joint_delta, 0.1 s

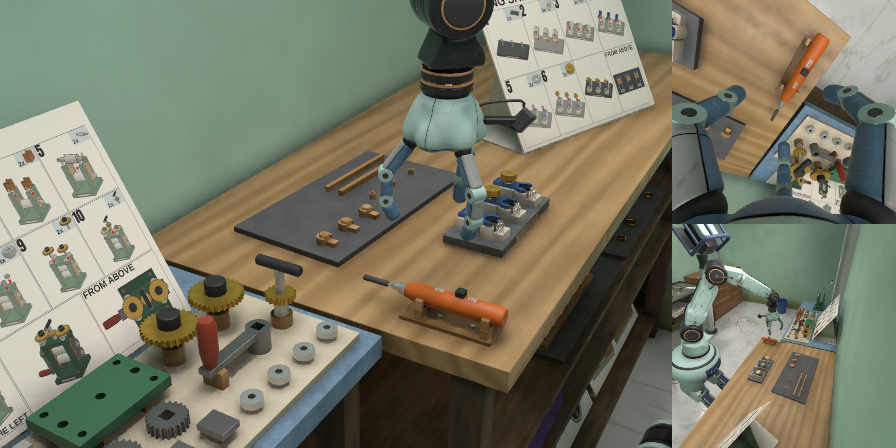R joints -41 18 100 -8 54 -44, 355 315 146, 1 0 -100, 1 100 0, 96, tips 0 -56 146, 49 28 147, -49 28 146. Torso joints 225. Base. Camera -14 1125 584, 48 -75 -46, -85 -53 -2

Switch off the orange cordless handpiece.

done
